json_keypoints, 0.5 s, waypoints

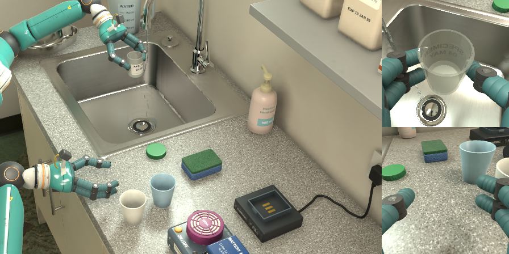R 423 129 974, 82 53 -21, 54 -84 1, 65, tips 0 -42 145, 12 41 147, -12 41 147. L 324 584 1010, 75 -39 -53, -46 -89 -1, 40, tips 0 29 145, 12 -29 147, -12 -28 146. Camera 859 -858 2015, -18 75 -63, 96 27 5
{"right": {"points": [324.1, 66.4, 998.7, 400.0, 165.5, 973.3, 446.1, 93.5, 974.1], "thumb": [0.0, -41.7, 145.2], "index": [11.5, 40.7, 146.8], "middle": [-11.5, 40.9, 146.6]}, "left": {"points": [233.6, 630.9, 1073.1, 310.3, 557.6, 1009.7, 337.9, 610.4, 1010.0], "thumb": [0.0, 28.5, 145.1], "index": [11.5, -28.6, 146.6], "middle": [-11.5, -27.8, 146.3]}}

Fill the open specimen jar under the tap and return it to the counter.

{"right": {"points": [324.1, 66.5, 998.7, 400.0, 165.7, 973.2, 446.2, 93.4, 974.1], "thumb": [0.0, -42.0, 145.2], "index": [11.5, 41.2, 146.8], "middle": [-11.5, 41.4, 146.7]}, "left": {"points": [199.0, 679.3, 1071.9, 287.0, 623.0, 1008.7, 302.6, 665.1, 1008.9], "thumb": [0.0, 12.4, 140.1], "index": [11.5, -13.8, 142.7], "middle": [-11.5, -15.4, 143.5]}}
